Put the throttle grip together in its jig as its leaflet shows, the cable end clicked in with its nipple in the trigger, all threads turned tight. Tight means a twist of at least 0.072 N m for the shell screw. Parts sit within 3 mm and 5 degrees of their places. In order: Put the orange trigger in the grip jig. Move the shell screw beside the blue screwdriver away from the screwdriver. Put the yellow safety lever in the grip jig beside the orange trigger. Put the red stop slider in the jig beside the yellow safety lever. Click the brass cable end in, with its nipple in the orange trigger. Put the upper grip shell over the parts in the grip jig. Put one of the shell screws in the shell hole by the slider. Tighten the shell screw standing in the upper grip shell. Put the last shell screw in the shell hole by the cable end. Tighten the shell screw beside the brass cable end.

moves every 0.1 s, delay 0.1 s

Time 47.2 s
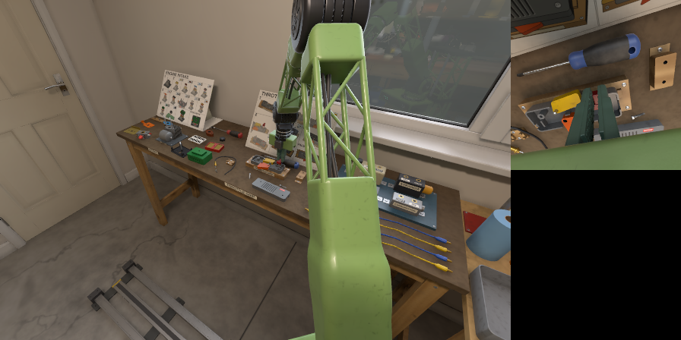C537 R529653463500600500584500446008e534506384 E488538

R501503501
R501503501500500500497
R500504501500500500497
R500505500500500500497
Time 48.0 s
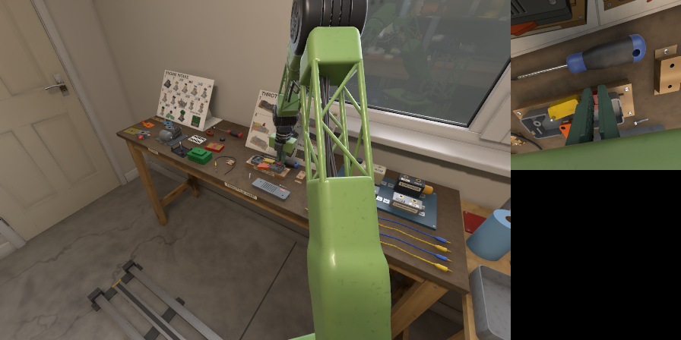C537 R529657464500600500584500446008e534508386 E488538

R500501500500500500497
R500501500500500500497
R500501500500500500497
R500501500500500500507
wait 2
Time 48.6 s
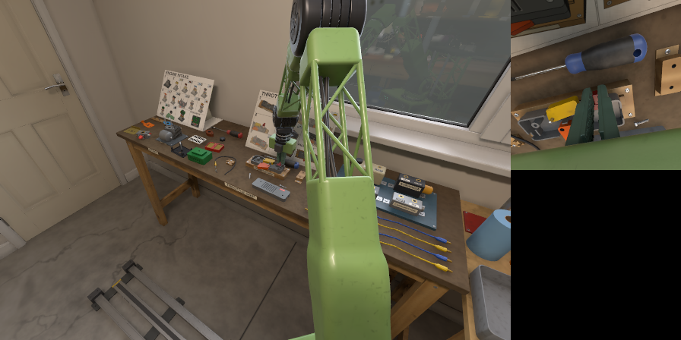C537 R529657464500600500584500446011e534508386 E488538

hold
R500498500
R500495501501500500500
R500491501
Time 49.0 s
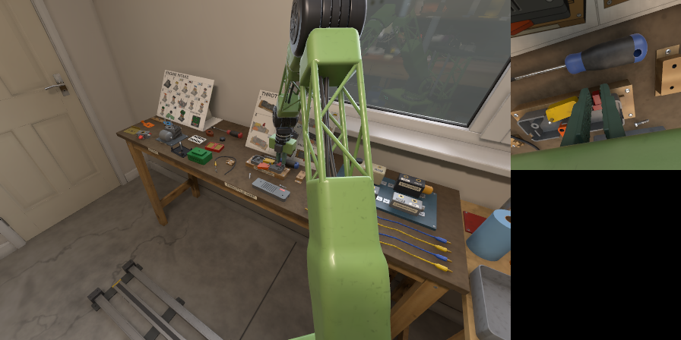C537 R529657464500600500584500446015e534508385 E488538

R500485501502500500500
R496481501503499500500
R486481501503496499500
R473487503503492497500
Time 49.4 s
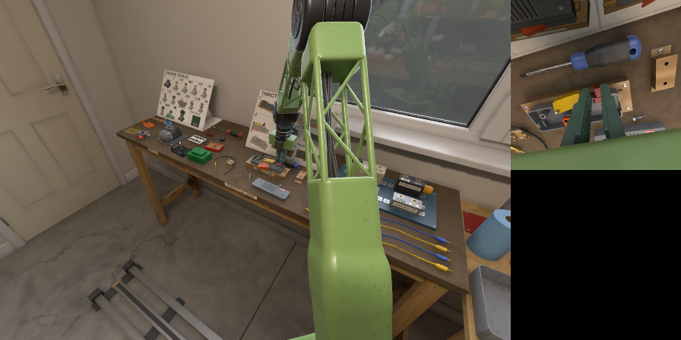C537 R527650464500600503585502447015e532504381 E488538

R457493504503487496500
R445497504502483495500
R439500505502482494500
R437502505503482494500
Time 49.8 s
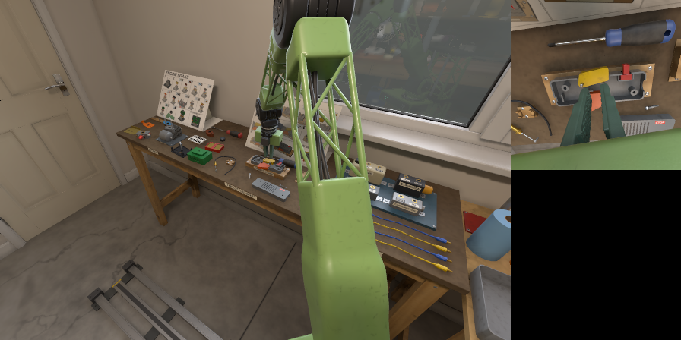C537 R508648466506600507594497465015e518504379 E488538

R437505505503482494500
R437509505503482494500
R437512506503483494500
R439513505503483495500
